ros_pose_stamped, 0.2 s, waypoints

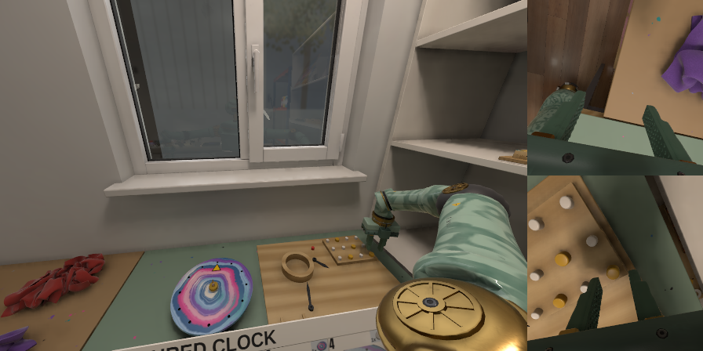R 197 -777 67, 0 -1 -100, -85 -53 0, 33. L 585 305 182, 0 0 -100, 78 -63 -1, 70. Base. Camera 160 -70 576, 62 -70 -35, -75 -66 0
right_pose: {position: {x: 0.1973, y: -0.7769, z: 0.0670}, orientation: {x: 0.875, y: -0.485, z: 0.003, w: 0.004}}
right_gripper: {position: 0.0332}
left_pose: {position: {x: 0.5850, y: 0.3051, z: 0.1824}, orientation: {x: -0.902, y: -0.431, z: 0.001, w: 0.003}}
left_gripper: {position: 0.0701}
base: {forward: 0.0000, left: 0.0000, turn_left: 0.000}

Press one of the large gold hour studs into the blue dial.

right_pose: {position: {x: 0.1986, y: -0.7760, z: 0.0648}, orientation: {x: 0.876, y: -0.483, z: 0.000, w: 0.000}}
left_pose: {position: {x: 0.5852, y: 0.3056, z: 0.1818}, orientation: {x: -0.902, y: -0.431, z: 0.006, w: -0.002}}
